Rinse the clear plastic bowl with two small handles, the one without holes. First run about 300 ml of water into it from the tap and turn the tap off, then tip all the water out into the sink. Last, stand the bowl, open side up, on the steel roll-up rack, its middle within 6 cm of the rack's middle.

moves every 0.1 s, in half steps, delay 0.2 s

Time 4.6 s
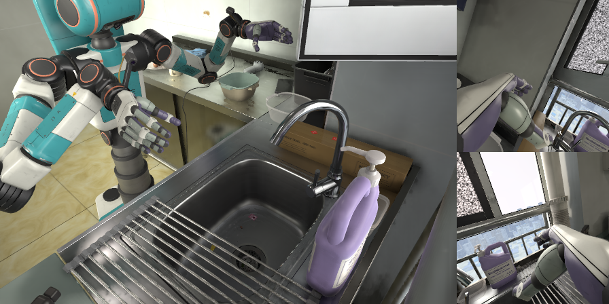C536 R467574377586550487500473404093t515490622i521603619m504605623r487605619l472601598e370604369 L536566498521533408406532490093t515510622i521397619m504395623r487394619l472399598e470622583

hold
R499492501e514520512 L499492501e505504490
R499476501e537546534 L499476501e510502475
R499460501e553550555 L499462501e513492467
R499452501e558540564 L499454501e513482467
R500454500e558530569 L499454501e511476471
R501464499e552526575 L500462500e505478473
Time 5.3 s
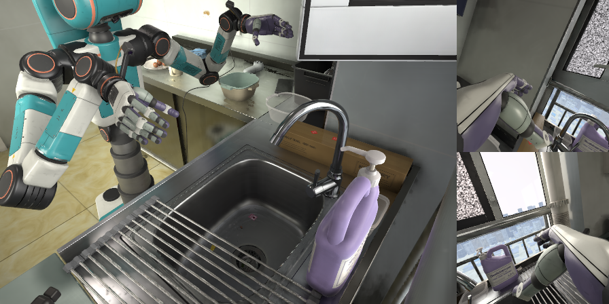C536 R467568377586550487501473404093t515490622i521603619m504605623r487605619l472602598e377611375 L536560498521532408406532490093t515510622i521397619m504395623r487394619l472399598e472621578

R501478499e552530577 L501476499e504488475
R500494500e545532562 Le504502480
Re525520531
hold
hold
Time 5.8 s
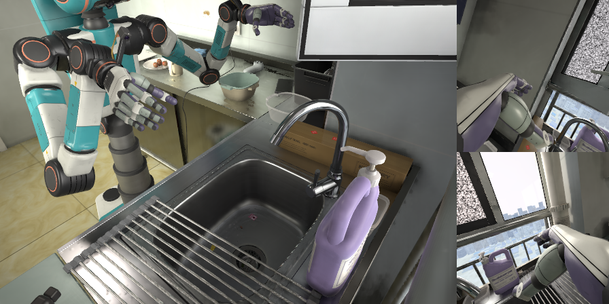C536 R467562377586550487501473404093t515490622i521603619m504605623r487605619l472602598e391619394 L536554498521533408406532490093t515510622i521397619m504395623r487394619l472398598e474617571

hold
R518500502496492501500t500502500i500498501m500498500r500498500l500499501 L498520521503500489500t500498500i500502501m500503500r500503500l500502501
R537500502490482504500t500508501i500496501r500495500l500497502 L494542541510500478500t500492501i500504501m500502500r500506500l500503502
R545502505487476504500t500501500i500499500m500499500r500499500l500499500 L493558539518502475500t500499500i500501500m500501500r500501500l500501500
R546502506486474502500t500502500i500498501m500496500r500497500l500498501 L493568528526506479500t500498500i500502501m500503500r500502500l500501501
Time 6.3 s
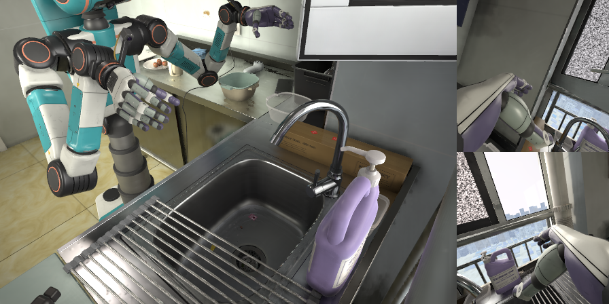C536 R471562377586551490507470405093t515493622i521602620m504604623r488603620l472600599e392619395 L536558502524534409409540491093t515507622i521398620m504397623r488397620l472400599e468623571

R546506506484472504500t500502499m500495500r500497500l500497501 L496572517532508484500t500497499m500505500r500504500l500503501
R545506511484472504500m500495500r500495500 L495572510534506490500i500503501
R543508512484472504500t500504500i500497501m500495500r500496500l501500500 L495570507536506492500t500496500i500503501m500505500r500504500
R542510510484472504500t500505500i500496501m500495500r500496500l500500501 L498568507537508493500t500495500i500505501m500505500r500504500l500501501
R539510513486470505500t500505500i500496501m500495500r500496500l500498502 L500566508536508495500t500495500i500507502m500505500r500504500l500503502
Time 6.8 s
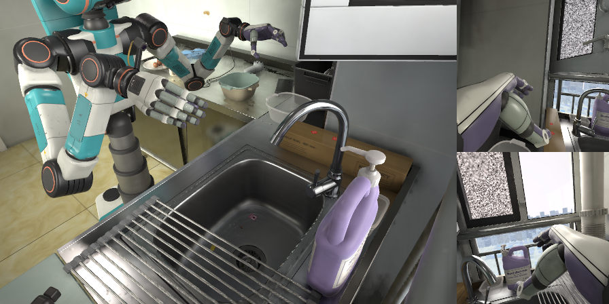C536 R483563380584553504530459414088t515497622i521600620m504599623r488598620l472597601e390618393 L534576507525553419415552508086t515503622i521401621m504401623r488402620l472403601e456626575

R538512514486470505500t500505500i500496501m500495500r500496500l500494503 L499566511536506495500i500504501m500505500r500504500
R533514513484472504500t500504500i500498500m500496500r500496500l500497501 L499566514537506496500t500496500i500505501m500505500r500504500l501505502
R529516514484472504500t500504500i500497501m500496500r500496500l500496502 L502564517537506496500t500496500m500505500r500504500
R526518514484472504500t500504500m500497500r500496500l500496501 L502562520537508496500t500496500i500504501m500505500r500504500l500503501
R524518511484472504500i500495501m500496500r500496500 L502562523538508495500t500497500i500505500m500505500r500504500l500503501
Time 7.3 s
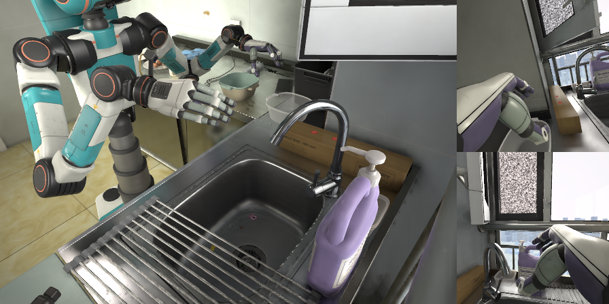C536 R494568384578560519555449434074t515504622i521594622m504591623r488592620l472593603e388614388 L535598511524578442420549533071t515496622i521410622m504410623r488409620l472409603e449622583

R521520511484472504500t500503500i500497501m500496500r500496500l500497501 L503562527538506495500t500497500i500507500m500505500r500504500l500505502
R518520511484472504500t500503500i500496501m500496500r500496500 L503562530534506496500t500496500m500505500r500504500l500506502
R514520509487476504500i500495500m500497500l500497501 L503562527531506496500i500505500m500505500r500504500l500506502
R508516506490480501500t500503500i500494500m500497500r500497500l500501500 L503562521529504496500t500496500i500505500m500505500r500505500l500502501
R507514505490482501500l501500500 L502558511519504497500t500494500i500507500m500505500r500508500l500503501
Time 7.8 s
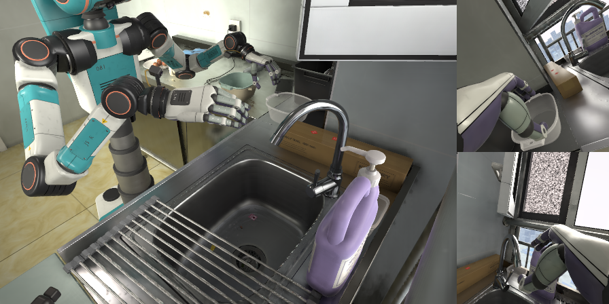C536 R499574387569566529571444459063t515508622i521588623m504585623r488586620l472588604e386610384 L536616520525592470425538554058t515491622i521417623m504417623r488415620l472416606e445617588

R507514505491484502500t500503500i500498500 L500548503509502498500t500491500i500507500m500505500r500510500l500504501
R503510503496490501500t500509499i500494500m500497499l500496501 L499528501504500499500t500490500m500505500r500505500l500505501
Rt500499500i500499500m500499500l500502500 Lt500496500i500501500m500501500r500505500l500505501
Rt499500500i500499500m500499500l500499500 Lt501489497i500508499m500504499r500502500l500505501
Rt500497500i500503500m500501500l500498501 Lt500505500i500500501m500502500l501500500
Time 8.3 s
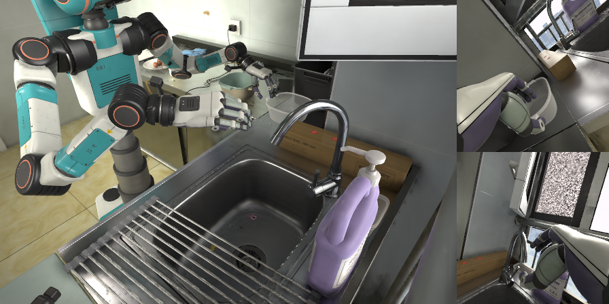C536 R500577388565569532576442471052t515515622i521581623m504582622r488584620l472587605e385608382 L536626521527594479426534558041t515481622i521426623m504424623r488424620l472421607e442618588

Rt500499500m500501500 Lt499503500i500501500l501502500
Lt499502501i500498500
Lt501486497i500507498m500503499
L500498500t500499500i500499500m500501500
Lt500499500i500498500
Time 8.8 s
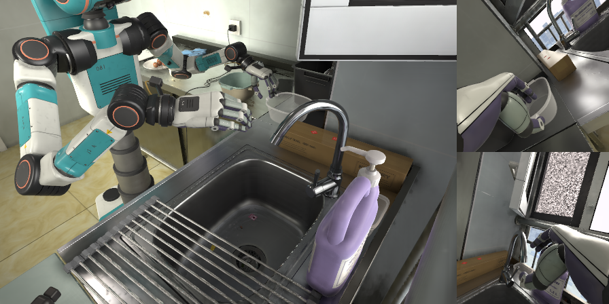C536 R500577388565569533576442470056t515512622i521583623m504583623r488584620l472585606e385608382 L536626521527594479426534558038t515480622i521428623m504426623r488426620l473425607e442618588

Lt499505502i500496501
Lm500499500
hold
L501510499t500497500i500502500m500503500r500503500l500503500
L505532493t500496499m500501500
L508546490500498500500t501484496i500508499m500504499r500506500l500505500
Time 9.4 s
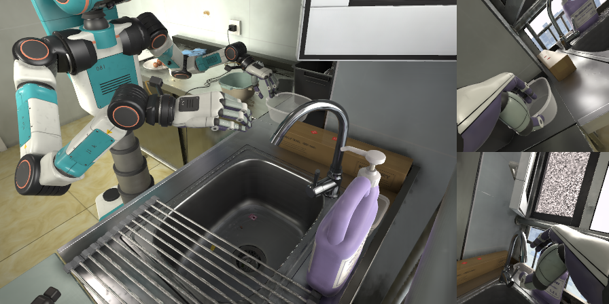C536 R500577388565569533576442470056t515512622i521583623m504583623r488584620l472585606e385608382 L536626521527594479426534558036t515478622i521427623m504427623r488426620l473425607e442618588

L508548490t500498500i500503500m500502500r500503500
L506544492t500498501i500504500m500504500r500505500l500504500
L506538492500498500500m500503501
L505526493t500501500i500502500m500502500
L500510497t501488496i500507499m500503499
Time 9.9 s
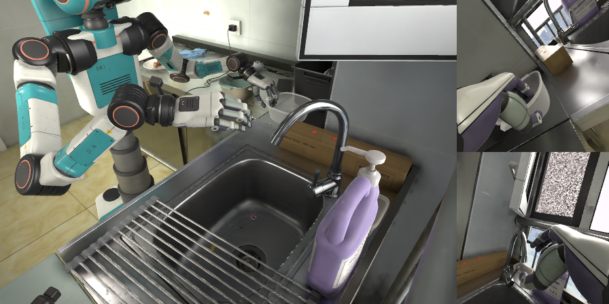C536 R500577388565569533576442470056t515512622i521583623m504583623r488584620l472585606e385608382 L538637519527594479426534558024t515471621i521432623m504431623r488432620l473431607e441621585

Lt500499500i500501500m500501500
Lt500496499i500502500m500501500
Lt501488496i500506498m500505499r500505500l500505500
Lt500501501i500501500m500502500r500504500l500504500
Lt500501502i500501500m500504500r500506500l500504500
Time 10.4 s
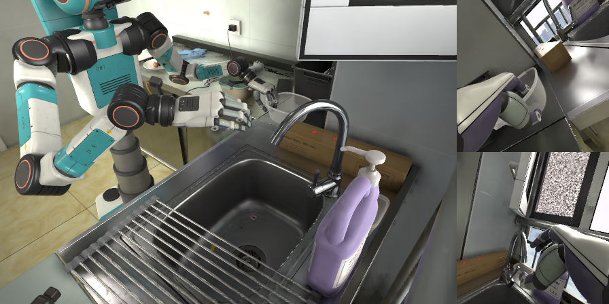C536 R500577388565569533576442470056t515512622i521583623m504583623r488584620l472585606e385608382 L538641518527594479425534557017t515467621i521436623m504434623r488434620l473432607e440623584

Lt499504503i500498501m500503501r500506500l500503500
Li500501500r500506500l500503500
Lt500497501i500502500m500504501r500506500
Lt500496500i500503499m500505500r500505500l500502500
Lt500496500m500505500l500502500
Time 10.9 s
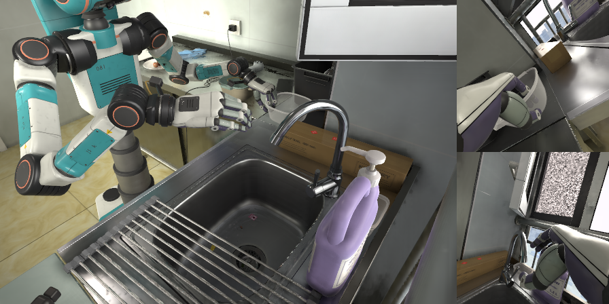C536 R500577388565569533576442470056t515512622i521583623m504583623r488584620l472585606e385608382 L538641518527594479425534557010t515464622i521439623m504440623r488443620l473438607e440623584

Lt500495500i500501500m500506500l500502500
Lt500496500i500499501m500505500l500502500
Lt500496500l500502500
Lt500501500i500501500m500501500l500502500
L500500500i500504499l500502500
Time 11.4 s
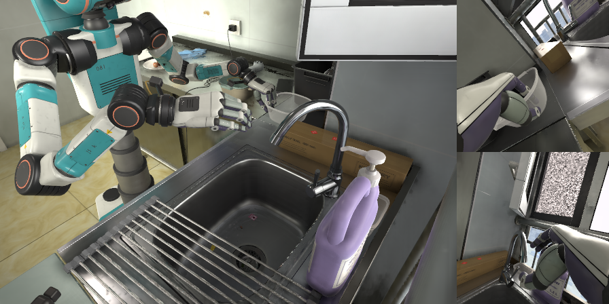C536 R500577388565569533576442470056t515512622i521583623m504583623r488584620l472585606e385608382 L538641518527594479425534557000t515459622i521440622m504447623r488448620l472441607e440623584

Li500505499m500501499l500503500
Lt500497499i500501500m500502499r500501500l500503499
Lt502479490i499508498m500507497r500502500l500504499
Lt505464478i499516494m501511494
Lt507458469i499523490m501514492
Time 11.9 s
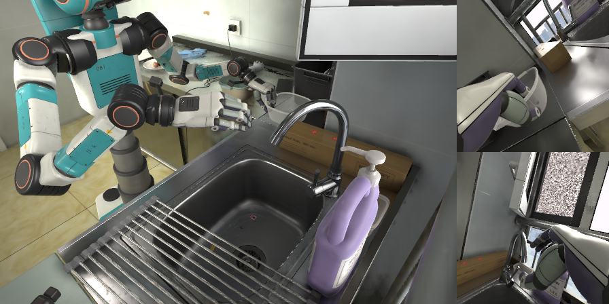C536 R500577388565569533576442470056t515512622i521583623m504583623r488584620l472585606e385608382 L538641518527594479425534557000t515460623i521443622m504448623r488448620l472445607e440623584

R501502501497496500500i500498500r500498500l500499500 L496480498499504496500t507460471r501508496l501501500
R501510501493490501500t500506500i500495500m500498500 L492448491496510493500t506461472i499523490m499515491r501509496l501496501
R499514501491486502500t500501500i500497500m500499500r500499500 L489424483493516493500t505462473l501500500
R500516503491484502500t500501500i500498500r500498500l500499500 L489414473492522491500t505462472i500524489m501514492r501505498l500501500
R503518503490482501500t501512498i500493500m500496500r500497500l500497501 L489424461493530493500l500501500
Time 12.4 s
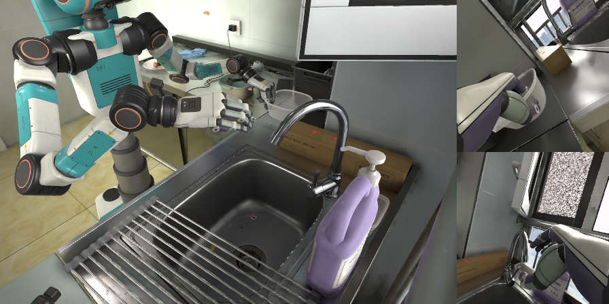C536 R501578388563570533577442475055t515513622i521581623m504583623r488583620l472584606e385607382 L538636518529593477428537559000t517456621i520443622m504449622r488451619l473447607e441621586

R501520501489482502500t500499500i500499500m500499500r500499500l500504499 L494446452496534496500
R499522501489480502500t500501500m500497500r500497500l500502500 L500464443497536497500r501503498l500501500
R499524501489480502500t500501500i500498500l500499500 L501476442497538497500
R499524499489480502500t500497500i500501500m500499500r500499500l500499500 L501482439499538499500
R496522498490480501500t500499500i500499500r500499500l500496501 L503484438499536499500t504463473i500525489l500501500
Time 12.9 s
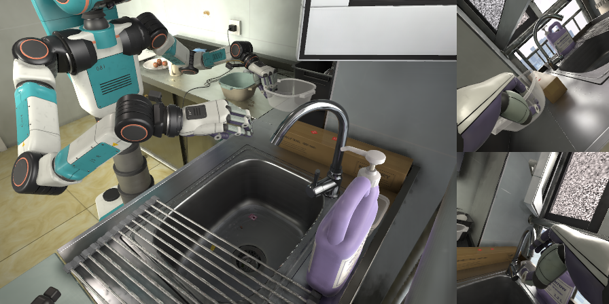C536 R501584389556574536581442494047t515517621i521577623m504580623r488580620l472585606e385605381 L535618505525590465449543575000t517455621i520442622m504450622r488452619l473446607e453613589

R493524495490480501500i500502500m500499500 L504488436500536497500
R492524494489480502500 L504490436501538499500
R492524494489480502500 L501492436500538500500t503463473l500501500
R492526494489480502500 L503492435500536500500e567484455
R491526490489480502500 L503492435501536499500
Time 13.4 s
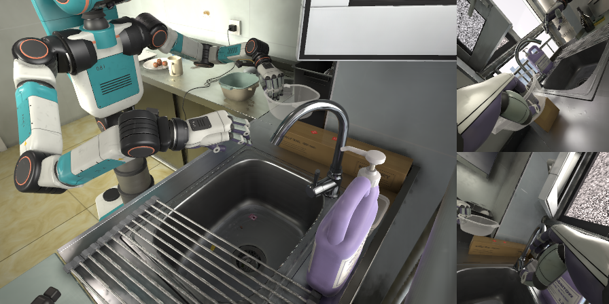C536 R499591388548579538581444516046t515517622i521577623m504578623r488578620l472581607e387604381 L536615488512590458480543588000t517456621i520442622m504450622r488452618l473448607e473604585

R489526488490480501500 L502494434500538497500l500502500
R489528488490480501500 L499498431500538500500
R489528488489480502500 L495500426500536500500
R488528487489480502500 L491502422501536499500t503463474l500499500
R487528485489480502500 L487508417501536499500
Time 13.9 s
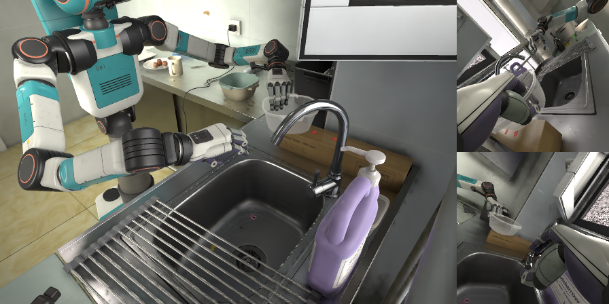C536 R496600385538584538576448539046t515517622i521578623m504578623r488578620l472580607e391602381 L535614468496591458515542590000t517456621i520442622m504450622r488451619l473450606e493603563

R487530485489480502500 L480516413501536499500
R485532484489480502500 L469524409503534497500
R485532484489480502500 L460532409504528499500
R487532482490480501500 L456540413504522499500
R489532485490482501500 L453546419504518499500
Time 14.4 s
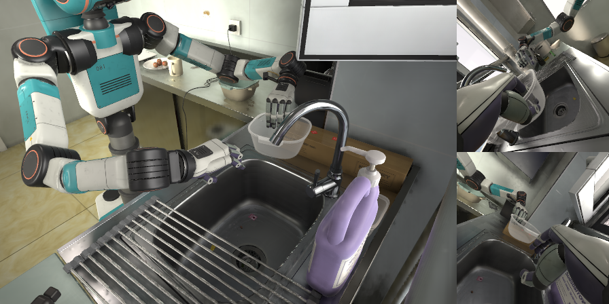C536 R492608381531588535569454556046t515517622i521578623m504578623r488578620l472580607e393600381 L530618446484592463542540581000t517456621i520442622m504450622r488451619l473449606e500606540

R491532487490484501500 L450548421504516499500t502463474r500503499
R492532488491486502500 L451546426503514497500
R493532493491488502500 L456540434503512497500
R494530497493490501500 L461534446501510499500
R497530500496492501500 L467528455501508499500
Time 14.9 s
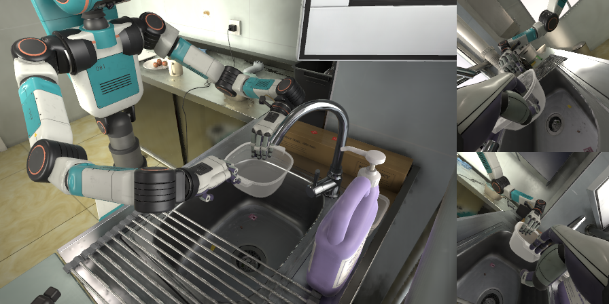C536 R489618377524592531558461571046t515517622i521578623m504578623r488578620l472580607e399597382 L515632422479594472558535573000t517456621i520442622m504450622r487451619l473449606e498610515

R500524500496494501500 L477518469t501463475m502514492r501504498
L489506488
R499500501 L499500501500500500500
hold
hold
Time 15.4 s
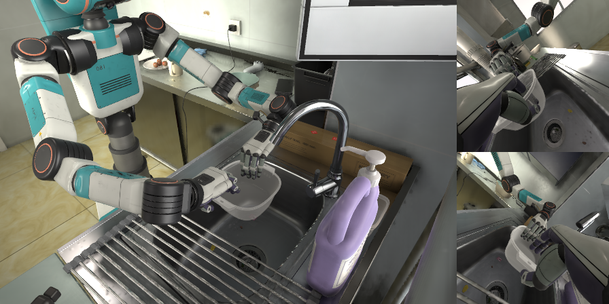C536 R489624376521593529554464576046t515517622i521578623m504578623r488578620l472580607e400597382 L509637414478594474562534571000t516456621i520442622m503450622r487451619l473449606e496611509

R511516503501494499500
R524534505502488496500t500501500i500498500m500499500r500498500l500498500
R528546510502488496500t500504500i500496500m500496500r500496500l501496501
R524546511500490497500t500509499i500495500m500498500r500494500l501494501
R516542512500492500500t500500501i500499500r500498500l500492501
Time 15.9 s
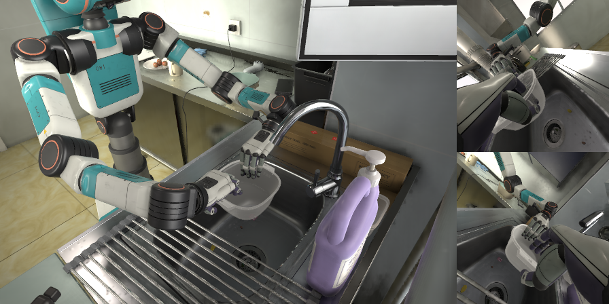C536 R491628377521593531550463578046t515517622i521578623m504578623r488578620l472580607e405595385 L509637414478594474562534571000t516456621i520442622m503450622r487451619l473449606e496611509

R512532510t500501500i500498500m500497500r500497500l500496500 Lt500464475
R507520507t500502501i500495500m500495500r500495500l500496500
R500506503499500499500t500504500i500495500
Rt500504500i500496500m500495500
Rt500505500i500496500m500496500r500497500l500498500
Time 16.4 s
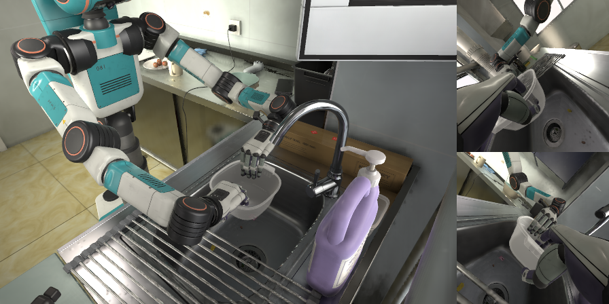C536 R496638380520592533545462581037t515521622i521572623m504573623r488572620l472572608e416591390 L510637414478594474562534571000t516456621i520442622m503450622r487451619l473449606e496611509

Ri500495500m500496500r500495500l500495500
Rt500504500i500495500m500495500r500494500l500494500
Rt500505500i500495499r500494500l500495500
Ri500495499m500496500r500494500l500495500
Rt500505500i500496499m500495500r500494500l500496500
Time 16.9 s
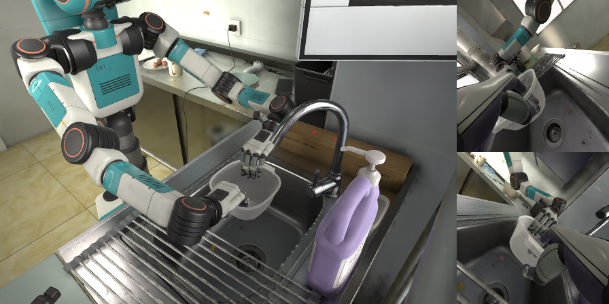C536 R495638380521592533545462581023t515528622i521565623m504566623r488564620l472566608e415592390 L510637414478594474562534571000t516456621i520442622m503450622r487451619l473449606e496611509

Rt500505500i500499500r500494500l500496500
Rt499505500m500495500r500494500l500496500 Lt499464475i499526488m502515491
Rt499505500m500495500r500494500l500496500
Rt500505500i500499500m500495500l500495499
Rt500505500m500495500l500495499
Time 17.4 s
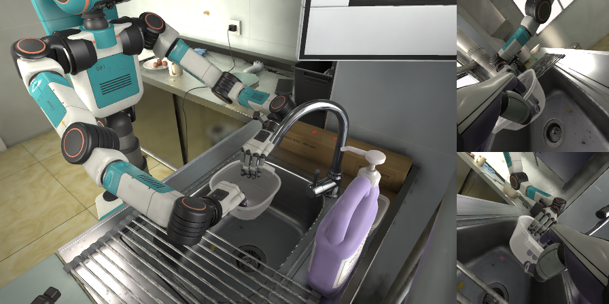C536 R495638380521592533545462581010t515535622i521560622m504559623r488555620l472560608e415592390 L510637414478594474562534571000t516456621i520442622m504450622r487451619l473449606e496611509

Rt500500499m500495500
Rt500499499i500497499l500499500
Ri500496499l500502500
Rl501505501
Ri500502500
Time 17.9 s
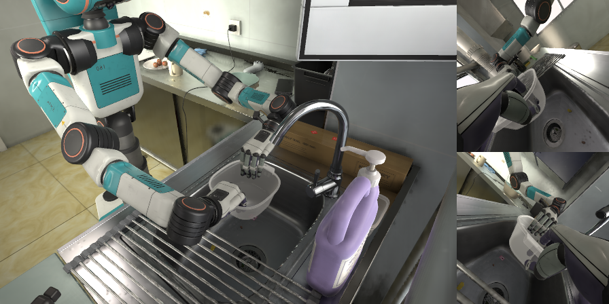C536 R495638379521592533545462581003t515537622i521559622m504552623r488551620l472554607e415592390 L510637414478594474562534571000t516456621i521443622m504450622r487451619l473449606e496611509

Ri500503501l500504501
hold
hold
Ri500499500
Ri500496499
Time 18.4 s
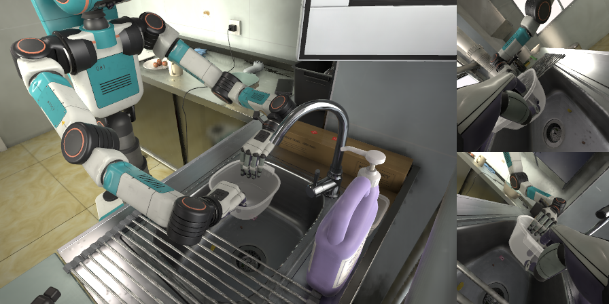C536 R495638380521592533545462581004t515537622i521559622m504551623r488551620l472560608e415592390 L510637414478594474562534571000t516456621i521443622m504450622r487451619l473449606e496611509

Ri500496499 Lt498464476i498525489
Ri500496499
hold
Ri500498499
Rt501505499i500499500m500499500l500498500
Rt503522491i499490497m500494497r500497500l500497500
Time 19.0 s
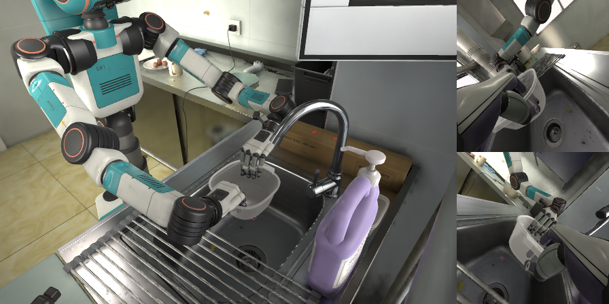C536 R495638380521592533545462581001t515537622i521554621m504551623r488551620l472560608e415592390 L510637414478594474562534571000t516456621i521443622m504450622r487451619l473449606e496611509

Rt505535479i499481492m501489494l501496499
Rt507539473i498477489m501487492
Rt506537474i499477489m500487492r501492496
Rt505537474i499476488m498485492r501491496l500502500
Rm500486492
Rr502493497l500503501
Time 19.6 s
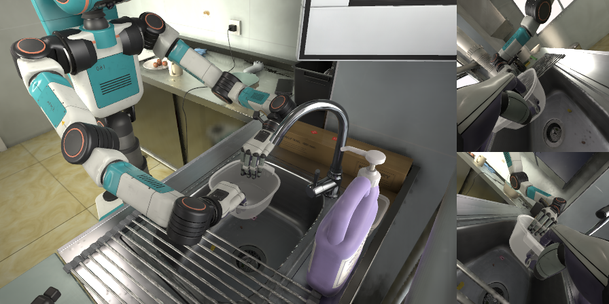C536 R495638379520592532545462581000t516541620i521553621m505550622r488549620l473556607e415592390 L510637414478594474562534571000t516456621i521443622m504450622r487451619l473449606e496611509

hold
hold
R500498500l500498500
Rl500497499
hold
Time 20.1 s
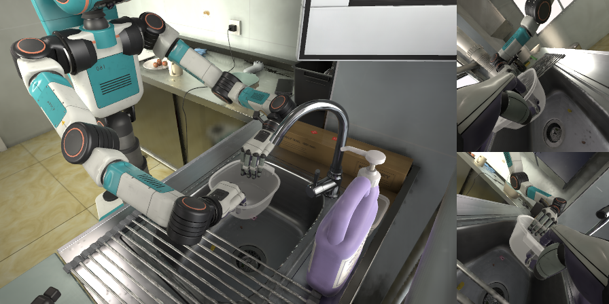C536 R495638379520592532545462581000t516541620i521553621m504550622r488548620l473559608e415592390 L510637414478594474562534571000t516456621i521443622m504450622r487451619l473449606e496611509

R500498500
Rt505537475r501492496l500502500
hold
Rt504537475l500503501 Lt497480490i499513496m501508496r500502499
Lt501500500i500501500m500501500r500500501
Lt500501500i500499500m500499500r500499500l500499500
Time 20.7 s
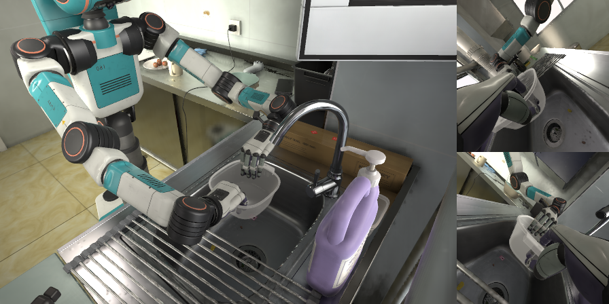C536 R495638379520592532545462581000t516541621i521553621m504550622r486548620l472558607e416591390 L510637414478594474562534571000t516456621i521443622m504450622r487451619l473449606e496611509

R500498500r503492496l501498500
Rl501497499 Lt499500499i500499500m500499499r500498499l500498500
Lt499500499i500499500m500499499l500498500
Lt499504499i500495501m500494500r500495500l500495501
Rt504537475l501502500 Lt499510500i500490501m500490501r500489501l499489501
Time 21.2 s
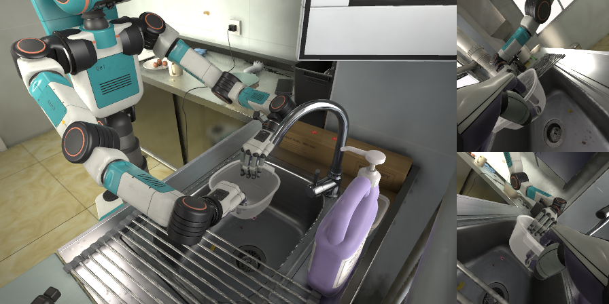C536 R495638379520592532545462581000t516541621i521553621m504550622r486548620l472557607e416591390 L510637414478594474562534571000t517459622i521441622m504448622r487449619l473448607e496611509

Lt499513500i500485501m500487501r500486501l499487501
Li500483499m500489500r500490500l500492500
Rt503537475l500502500 Li500492499r500492500l500492500
Li500501500
L503482503l500495500
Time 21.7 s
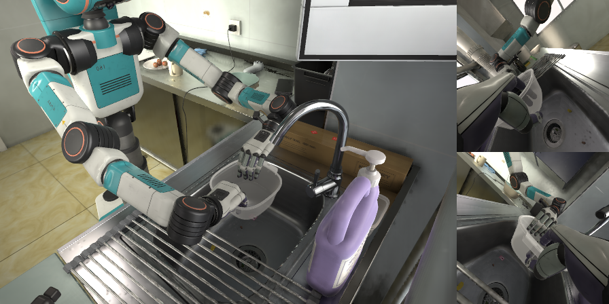C536 R495638379520592532545462581000t516541621i521553621m504549622r487547619l473558607e416591390 L509637414478594474562534571028t515472621i521424623m504434623r487435619l472435608e496611509

Rm501487493l500502500 L507452510i500505500m500499500
L516428515500494500500t500501501i500501500r500499500
L528422515500484500500i500503500e524472524
Rl501502501 L532434514500476500500i500503500
L535452509500470500500
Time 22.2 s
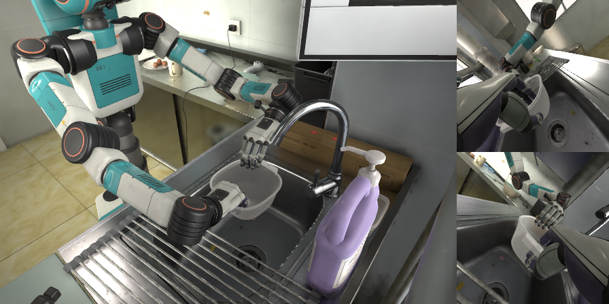C536 R495638379520592532545462581000t516541621i521553621m504549622r487546619l472561607e416592390 L513624416479594473557534574029t515474622i521428623m504431623r487431620l472429608e500607512

R501498501500502500500 L534466504501466501500
R504500499500506500500t502537475i498475487l501495499 L532472503503464500500
R506500497500510500500l501493499 L532476503501464499500
R509500498500512500500 L532478503500464500500
R509502498500514500500l501500500 L533478500500464500500
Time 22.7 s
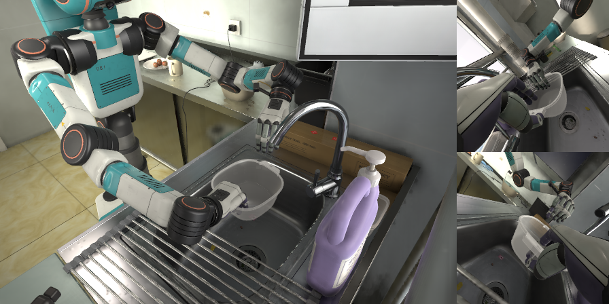C536 R496638379521592532548462579000t516541621i521553621m504549622r487546619l472560608e415593390 L522615418488595470534533588028t515474622i521431623m504431623r487431620l472429608e502605518

R511502498499514501500 L534478499501464499500
R510502496499514501500 L534480496501466499500
R511502498500516500500 L533482492501466499500
R510502496500516500500e482512492 L533486483503464500500
R509500498500514500500 L535488473501464499500
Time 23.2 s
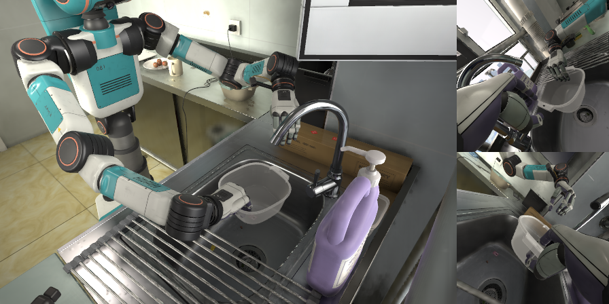C536 R499639378524593528558463573000t516541621i521553621m504549622r487546619l473558607e411597389 L532610417498595469503531595028t515474622i521431623m504431623r487431620l472429608e503603522

R507500499500512500500 L539492459501464499500
R507502499500510500500 L542498445501466499500
R507500496500510500500 L541502435501468499500
R506502497500508500500 L538504435501470499500
R504500499500508500500t501537476 L532506443501474499500
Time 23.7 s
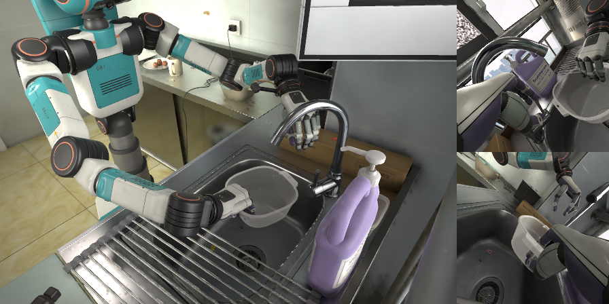C536 R502639377526593525567464565000t516541621i521553621m504549622r487546619l473559607e407600388 L543608406508596472471530591028t515474622i521431623m504431623r487431620l472429608e504601513

R506500500500508500500 L526504454500480497500
L517502468499486499500
hold
R500498500500500500500 L501500499
hold
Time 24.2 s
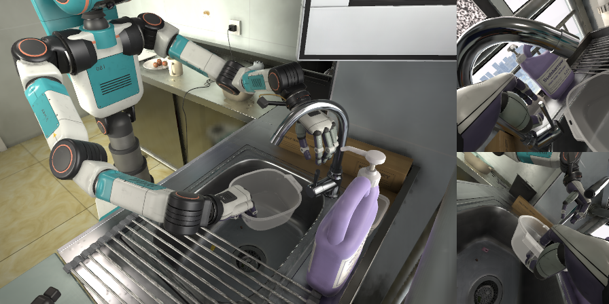C536 R503640377527593523571464561000t516541621i521553621m504549622r487546619l473559607e406602388 L551609393514596474454529584028t515474622i521431623m504431623r487431620l472429608e502597497

hold
hold
L503518492
R501498501500500503500 L506534483
R500498500 L508538482
L506532489
